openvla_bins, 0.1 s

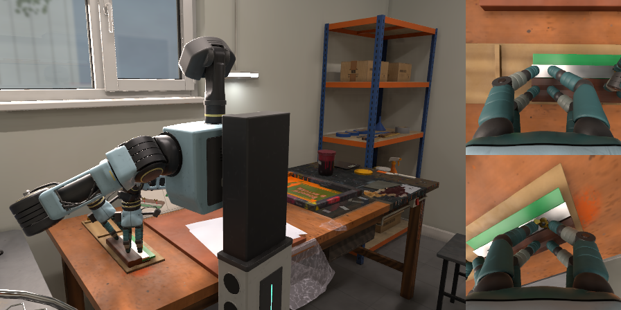R -326 302 1113, 0 98 20, 18 20 -96, 14, tips 18 -15 131, 19 16 132, -19 13 131, -19 -13 131. L -412 276 1212, 36 80 47, 63 17 -76, 11, tips 19 14 131, 19 -14 131, -19 -13 131, -19 14 131. Base. Camera 574, 0 -98 -21

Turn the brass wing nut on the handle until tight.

128 128 128 128 128 129 0 129 129 127 128 128 128 128 128 128 128 128 128 128 128 128 128 128 128 26 128 128 128 128 128 128 128 128 128 128 128 128 128 128 128
